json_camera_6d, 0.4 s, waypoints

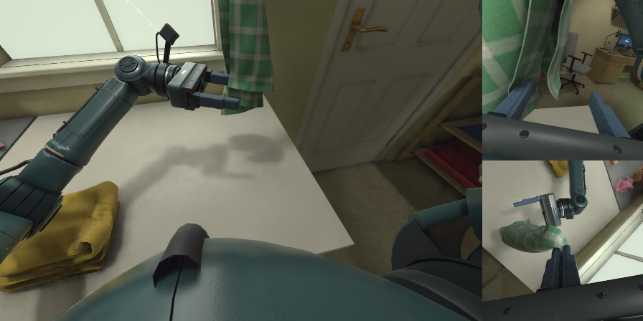R -4 -352 225, -50 59 63, -86 -41 -30, 2. L -11 -142 384, 99 16 0, -12 74 -66, 80. Base. Head -14 48. Camera 1225, 0 -66 -75
{"right": {"position": [-0.004, -0.352, 0.225], "rotation": [-0.082, 0.693, -0.716, -0.864, -0.408, -0.295], "gripper": 0.002}, "left": {"position": [-0.011, -0.142, 0.384], "rotation": [0.104, -0.655, -0.748, -0.120, 0.739, -0.663], "gripper": 0.080}, "base": [0.000, 0.000, 0.000], "head": [-0.241, 0.846]}

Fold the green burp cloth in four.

{"right": {"position": [-0.004, -0.352, 0.225], "rotation": [-0.081, 0.693, -0.716, -0.864, -0.407, -0.296], "gripper": 0.003}, "left": {"position": [-0.011, -0.142, 0.383], "rotation": [0.105, -0.655, -0.749, -0.119, 0.739, -0.663], "gripper": 0.080}, "base": [0.000, 0.000, 0.000], "head": [-0.240, 0.846]}
